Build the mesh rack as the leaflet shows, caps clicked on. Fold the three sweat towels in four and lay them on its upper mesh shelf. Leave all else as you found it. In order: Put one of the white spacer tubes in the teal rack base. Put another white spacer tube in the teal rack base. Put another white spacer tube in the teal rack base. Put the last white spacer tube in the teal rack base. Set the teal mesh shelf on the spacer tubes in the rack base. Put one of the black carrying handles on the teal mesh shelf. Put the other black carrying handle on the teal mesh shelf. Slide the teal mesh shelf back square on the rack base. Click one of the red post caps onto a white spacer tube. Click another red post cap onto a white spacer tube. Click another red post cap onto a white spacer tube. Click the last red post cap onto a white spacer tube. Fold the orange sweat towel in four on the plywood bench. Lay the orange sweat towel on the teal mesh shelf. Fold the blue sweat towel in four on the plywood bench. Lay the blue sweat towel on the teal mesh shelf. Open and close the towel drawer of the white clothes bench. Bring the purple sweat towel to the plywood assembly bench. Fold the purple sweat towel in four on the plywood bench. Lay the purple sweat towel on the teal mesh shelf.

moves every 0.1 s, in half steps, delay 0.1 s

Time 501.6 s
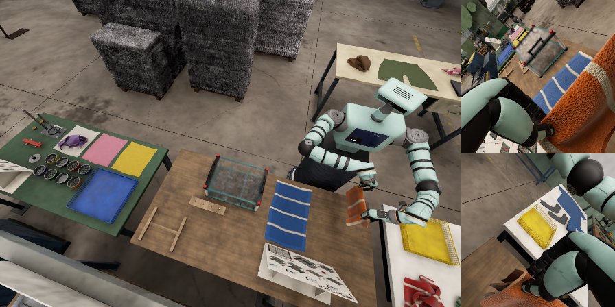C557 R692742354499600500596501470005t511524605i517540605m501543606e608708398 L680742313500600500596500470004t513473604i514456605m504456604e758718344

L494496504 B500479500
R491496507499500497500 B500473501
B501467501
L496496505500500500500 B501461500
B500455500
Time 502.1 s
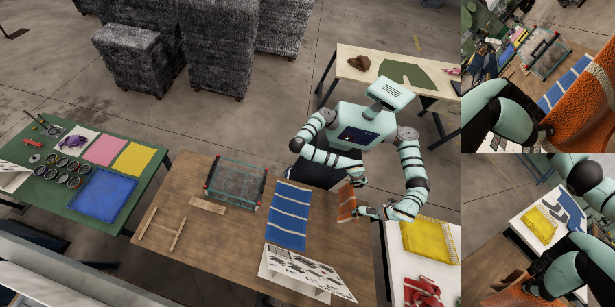C557 R678741359500600500596500471005t511524605i517540605m501543606e596708401 L666742317500600500596500471004t513473604i514456605m504456604e746718348

B500450501
B501446501
L498496506 B501442500
R497498503 B500438500
B500435501
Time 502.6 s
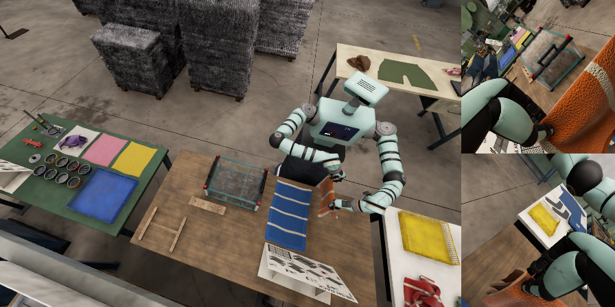C557 R650741367500600500596500471005t511524605i517540605m501543606e569708410 L638742326500600500596500471004t513473604i514456605m504456604e719718356

B501433501
B501431501
B501430501
B501430501
B501430500
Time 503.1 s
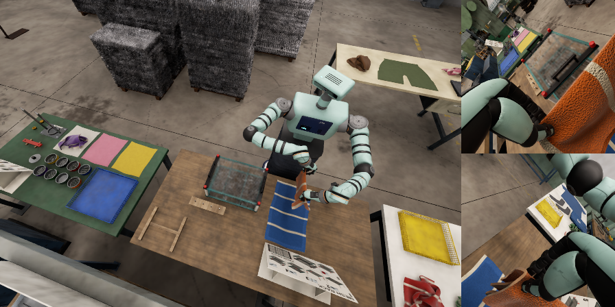C557 R613742378500600500596500471005t511524605i517540605m501543606e533708420 L601742337500600500596500471004t513473604i514456605m504456604e683718367

B500429500
B500431501
B501433501
B501435501
B501439501
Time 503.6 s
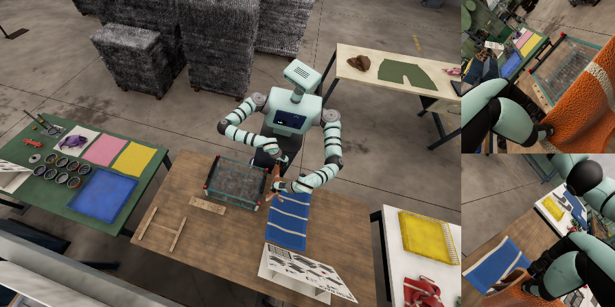C557 R576741390500600500596500471005t511524605i517540605m501543606e496708431 L564742348500600500596500471004t513473604i514456605m504456604e646718379

B501442501
B500446500
B500451500
B500456500
B500462501
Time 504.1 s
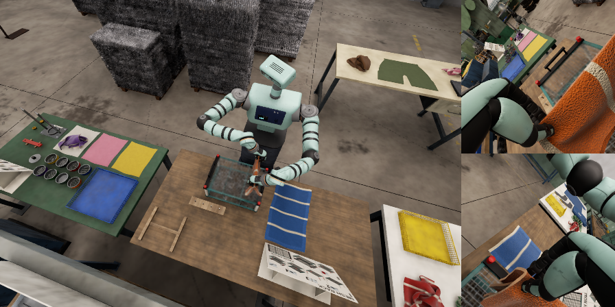C557 R547742398500600500596500472005t511524605i517540605m501543606e466708440 L535742357500600500596500472004t513473604i514456605m504456604e616718388

B501468501
B501474500
B500480500
B500486500
B500492500
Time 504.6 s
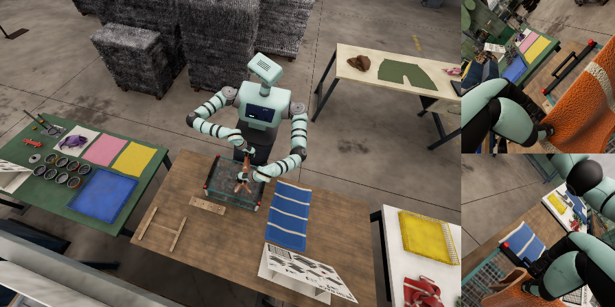C557 R532742402500600500596500472005t511524605i517540605m501543606e450708444 L521742361500600500596500472004t513473604i514456605m504456604e600718393

hold
hold
hold
hold
hold
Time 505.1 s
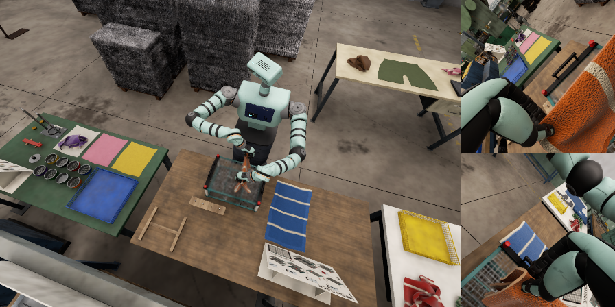C557 R532742403500600500596500472005t511524605i517540605m501543606e448708445 L521742361500600500596500472004t513473604i514456605m504456604e598718393

hold
hold
hold
hold
hold
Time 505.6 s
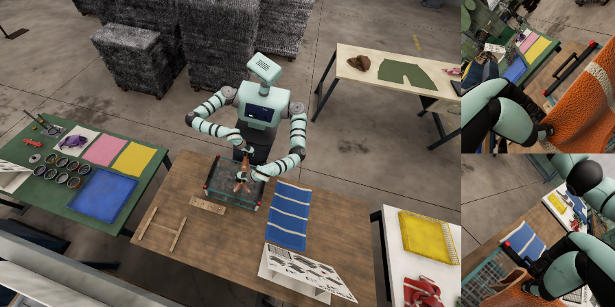C557 R532742403500600500596500472005t511524605i517540605m501543606e448708445 L520742361500600500596500472004t513473604i514456605m504456604e598718393

hold
hold
R501498503 L501498503
R501508503e499514497 L501508503e494516499
R501526503e498530495 L501526503e493538497
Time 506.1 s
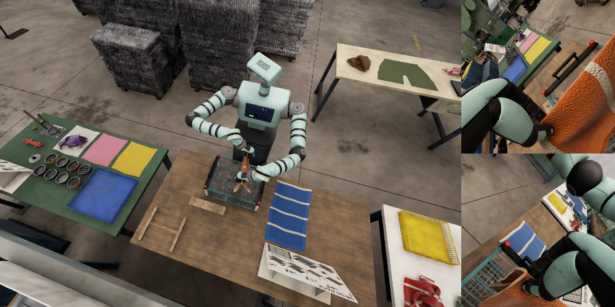C557 R532742403500600500596500472005t511524605i517540605m501543606e448708445 L520742361500600500596500472004t513473604i514456605m504456604e598718393

R500540500e497542492 L502542501e494550493
R501544498e497544492 L500544500e497550492
R502538501e497538492 L499536502e499546491
R500524504e495532491 L502524505e500538489
R501508507e497520492 Le500524489
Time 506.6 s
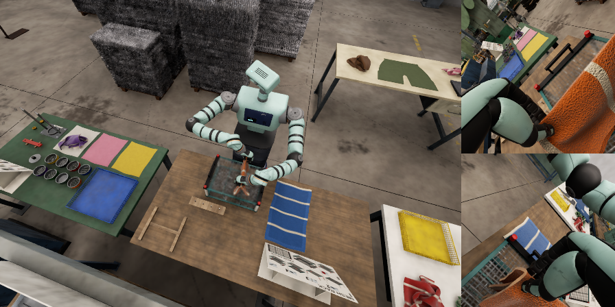C557 R532753402500600500596500472005t511524605i517540605m501543606e447718444 L520754361500600500596500472004t513473604i514456605m504456604e598731392

Re500506496
hold
hold
hold
hold
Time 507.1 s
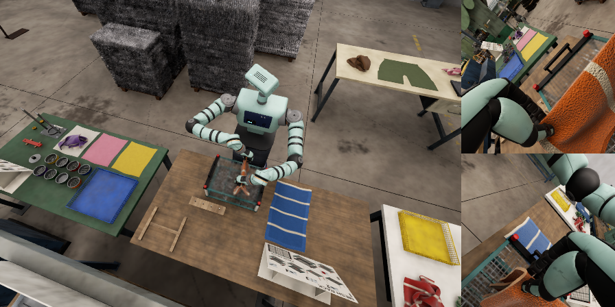C557 R532754403500600500596500472005t511524605i517540605m501543606e446720443 L520754362500600500596500472004t513473604i514456605m504456604e599734390

hold
hold
hold
hold
R499504506 L499502506
R497512507 L496510509
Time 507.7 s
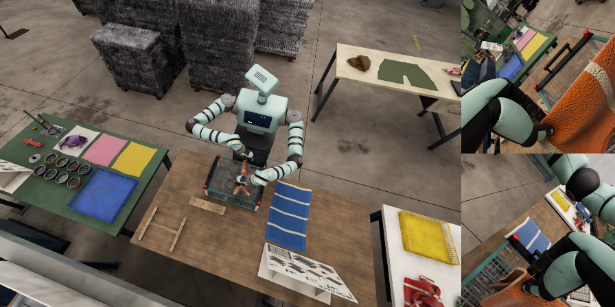C557 R532754403500600500596500472005t511524605i517540605m501543606e446720443 L520754361500600500596500472004t513473604i514456605m504456604e599734390

R491520511500502500500 L491520511500498500500
R487528514 L485526515500496500500
R482530516 L479528517
R476526516500502500500 L476526516500498500500
R472524514 L471522516500496500500
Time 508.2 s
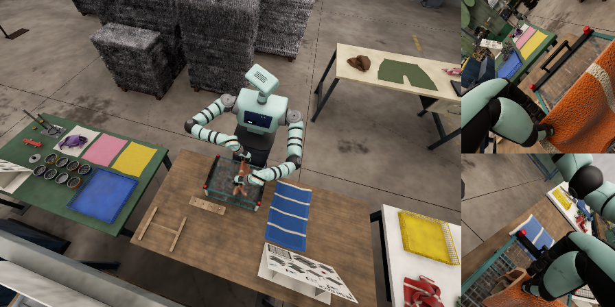C557 R529761406500600500596500471005t511524605i517540605m501543606e443724446 L517760364500600500596500473004t513473604i514456605m504456604e598738391

R468520514 L468520514
R466518514 L466518514500496500500
R467518512 L467518512
R467520512 L468518513499496502500
R468520513 L468518513
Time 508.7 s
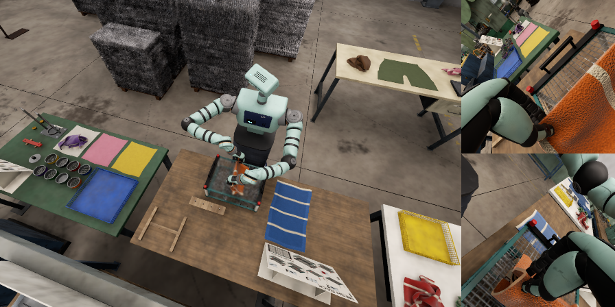C557 R519767409500600500595500470005t511524605i517540605m501543606e436729454 L507767367501600500597499476004t513473604i514456605m504456604e591741393

R468518513 L468518513
R468518513 L468518513500498500500
R468520513 L468520513500496500500
R468520513 L468520513
R468520513 L468518513499498502500
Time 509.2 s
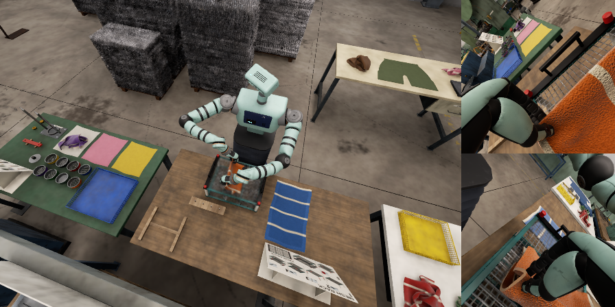C557 R510773412500600500595500470005t511524605i517540605m501543606e431732463 L498773371501600501598500479004t513473604i514456605m504456604e583743396

R468520513 L470518513499496502500
R468518513 L470518513
R467518512 L468518513498496499500
R467518512 L468518513498494499500
R468518513 L470516513499494502500
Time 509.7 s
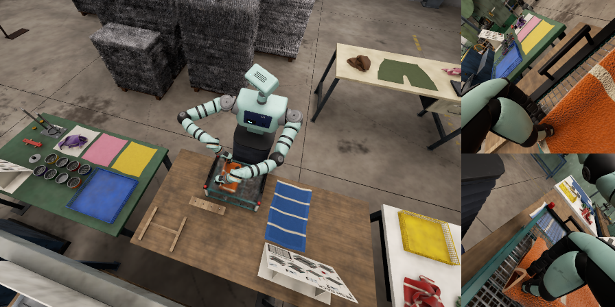C557 R500780415500600500595500470005t511524605i517540605m501543606e427734472 L488779374501600500598499482004t512473604i514456605m504456604e575743400

R474514510 L474512510499494502500
R479510508 L479510508500494500500
R487508505 L489506506
R494506504 L493504506499498502500m500506497
R497502503 L498502504499498502500
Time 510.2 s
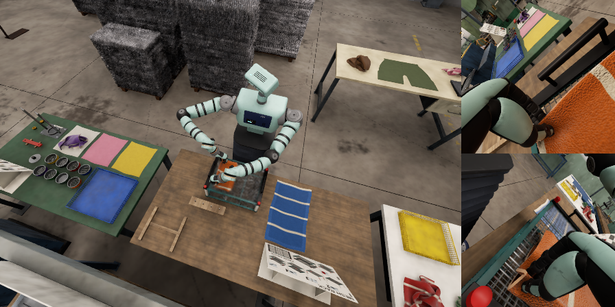C557 R493784417500600500595500470005t511524605i517539605m501543606e425734478 L481783376501600500599499486004t512473604i514456605m504456604e568743404

R499500502502500501500
hold
hold
R502498501
hold
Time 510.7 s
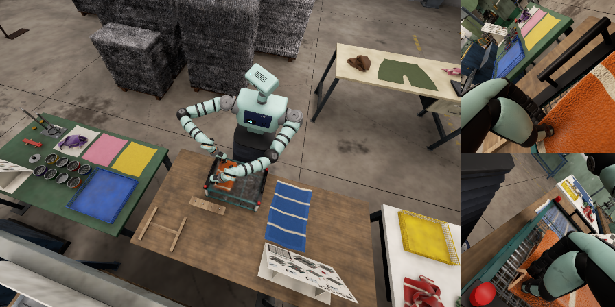C557 R492784417500600500595500470005t511524605i517539605m501543606e424734479 L480784376500600500599500487004t512473604i514456605m503456604e568743404

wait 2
R502500501500500500500t504524492i498487494m502493496 Lt503480493m501505498
Rt503515496i500498499m501501498 L502498501t502489497i503504498m500498500
Rt502501499i500513502m501512500 Lt501502500i503490501m500488501
Rt501494499i500519501m501513499 Lt500508500i502484500m500484500
Rt501493500i499521500m501515500 Lt499510501i502485500m500486500
Rt500493500i499517497m502514500 Lt500510500i502489499
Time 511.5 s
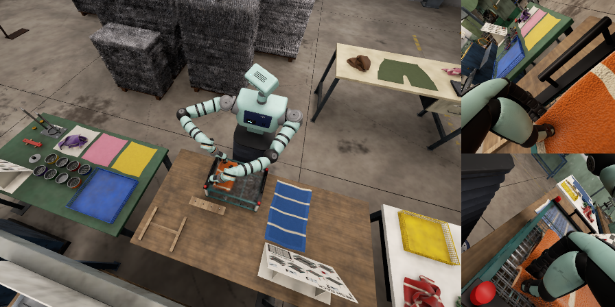C557 R492784417500600500595500470013t513524604i518547607m502551605e424734479 L480784376500600500599500487015t513475604i517448606m503446605e567743404

R504498502t500497500i499515496m502511500 Lt500508500i501496500m500497500
Ri500510497m502508500 Li500500501m500501500
Rm501504500 Lt500504500i499501500m500501500
R502496501i501498502 L503496503t500502500
R502494501t500501500i501494503m499500501 L503494503t500501500
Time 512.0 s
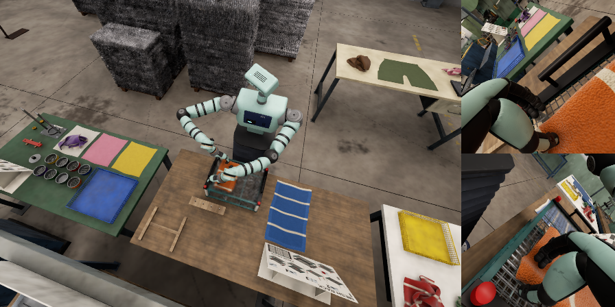C557 R492784417500600500595500470037t513517604i517568602m505566604e424734479 L480784376500600500599500487033t513485604i518439606m503439605e568743404

R504494502i500493502m499499501 Lt501500500
R504494502i500494501m499498501 L504494502t500499500
R504494502i500496500m499497500 L504494502t500498500
R502494501i500498500m499497500 L504494502
Rm499497500 Lt500497500
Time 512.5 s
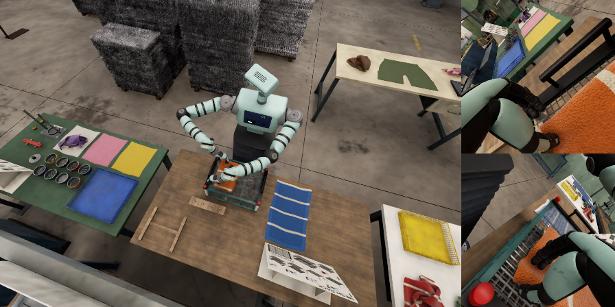C557 R492783417500600500595500470032t513518604i518561605m504564605e424734479 L480783376500600500599500487033t513485604i517439605m503439605e568743404

R503496503i500501500 L503494503
R503496503m500498500
hold
R502496501
hold
hold
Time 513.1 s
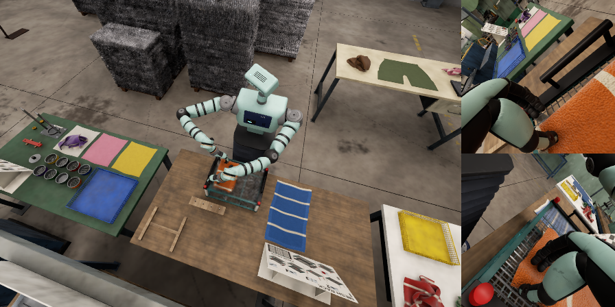C557 R492783417500600500595500470030t513518604i518561605m503560605e424733479 L480783376500600500599500487030t513482604i517439605m503439605e568743404

hold
hold
R504498502 L506496502
R506498501 L507496503
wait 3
R502488501m500501500 L504488502
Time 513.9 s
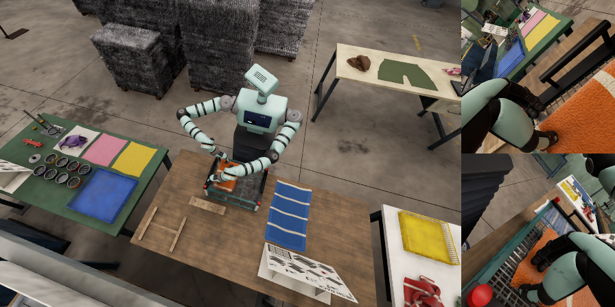C557 R492783417500600500595500470030t513518604i518561605m503560605e424734478 L480783376500600500599500487030t513482604i517439605m503439605e568743404

R504480502 L504478502
R504468502 L506468502
R504460502 L506458502
R506460502 L504458502
R504466500 L504466502
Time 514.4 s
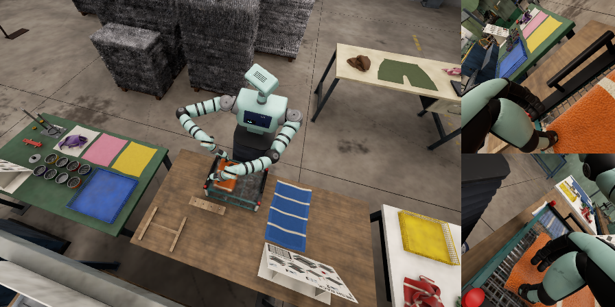C557 R493777417500600500595500470030t513518604i518561605m503561605e424730478 L481776376500600500599500487030t513482604i517439605m503439605e569740403

R503476499 L504476502
R502482501 L503484503
L503490503
L504494502
hold
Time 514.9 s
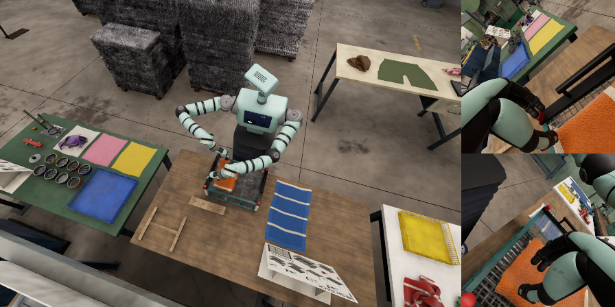C557 R493771417500600500595500470030t513518604i518561605m503561605e424727478 L481771376500600500599500487030t513482604i517439605m503439605e569738402

hold
R501496498500504500500t500497500i500503500m500503500 L508496501500496500500t500503500i500497500m500497500
R495494491500508500500 L516494498500488500500
R488490486500512500500t500497500i500502500 L524492495500482500500
R486488481500516500500 L529490493500476500500
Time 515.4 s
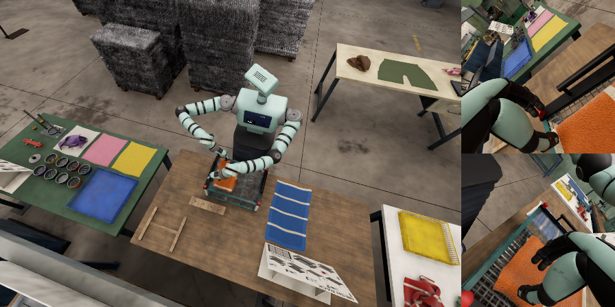C557 R491771416501600500594500466035t513516604i518563605m503563605e424727478 L483771375500600500600500493035t513484604i517436605m503437605e571738401

R483488478499520502500 L531488494500472500500
R481486479499520502500 L532488492500472500500
R481486479500520500500 L532488492500472500500
R482488477500522500500 L532490492500470500500
R482488477500522500500 L534490493500470500500
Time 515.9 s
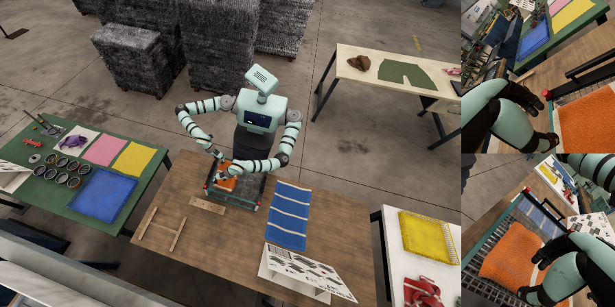C557 R486768409500600501586500449036t513515604i518564605m503564605e424725479 L490768373500600500598500520036t513485604i517436605m503436605e581740396

R482486477499520502500 L534490493500470500500
R482486477499520502500 L533488490502470501500
R483488478497520501500 L533488490502472501500
R484488476498520499500 L532488492500472500500
R484488471500520500500 L532488492500470500500
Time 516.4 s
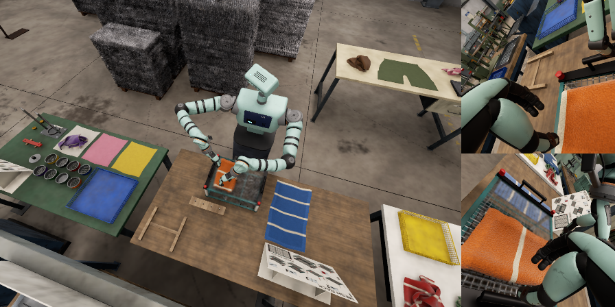C557 R480765402500600500574500433036t513515604i518564605m503564605e424723479 L499766370500600500588500547036t513485604i517436605m503436605e590739393

R487490468500520500500 L533488490500470500500
R490494467499522502500 L532490492501472498500
R491494466499522502500 L532490492501472498500
R492494464499520502500 L530490491500470500500
R494496463500520500500 L527492494500470500500
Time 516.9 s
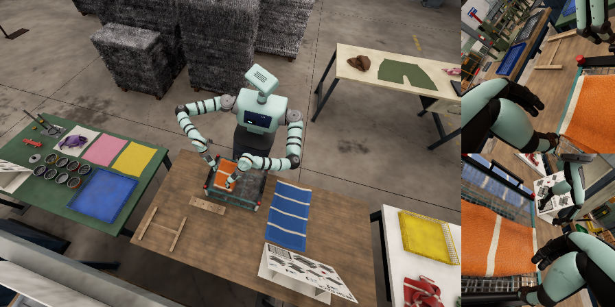C557 R476764393500600501559500419036t513515604i518564605m503564605e425722475 L507764367500600500571500570036t513485604i517436605m503436605e596736391

R495496461498520499500 L526494496498470499500
R493496460497522501500 L524496495498470499500
R496496459499522502500 L522496494500472500500
R496496459499520502500 L522496494500472500500
R495496461499520502500 L521496496500470500500
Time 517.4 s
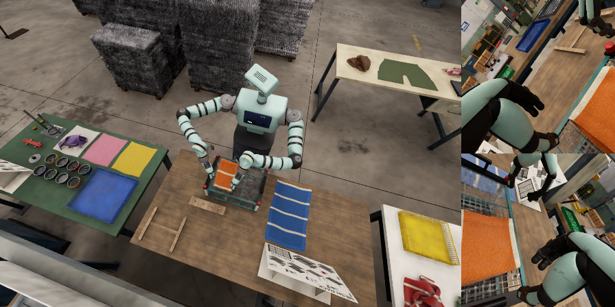C557 R474764381500600501542500409036t513515604i518564605m503564605e428723467 L513764365500600500548500588036t513485604i517436605m503436605e599733390

R495498461500520500500 L521496496500470500500
R495498461498520499500 L521498496501470498500
R495496461497522501500 L521498496501470498500
R495496461499522502500 L521496496500472500500
R495496461499520502500 L521496496500472500500
